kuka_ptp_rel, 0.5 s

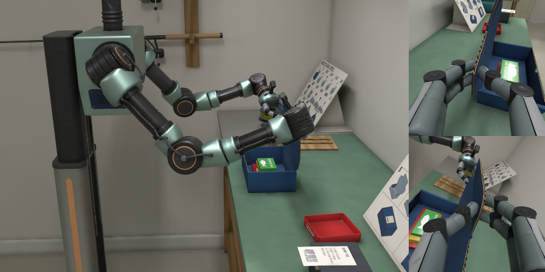R joints 36 12 76 90 -91 -11, 613 -101 259, 12 98 -18, 84 0 54, 0, tips 0 -5 145, 12 13 148, -12 6 145. L joints 31 17 74 84 -86 18, 626 155 177, 25 -91 -34, -97 -26 -2, 0, tips 0 8 145, 12 -6 147, -12 -8 146. Torso joints 753. Base. Camera 319 -1524 664, 1 95 -31, 100 -2 -2

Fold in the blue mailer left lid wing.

R: PTP_REL {A1 -6.25, A2 1.01, A3 5.32, A4 3.99, A5 6.17, A6 -28.67}
R: SET_index({index_x 0.0, index_y 0.9, index_z -0.2})
R: SET_middle({middle_x 0.0, middle_y 2.4, middle_z 1.4})
L: PTP_REL {A1 0.03, A2 -0.04, A3 -0.09, A4 -0.04, A5 0.01, A6 -0.06}
L: SET_middle({middle_x 0.0, middle_y 1.1, middle_z -1.0})
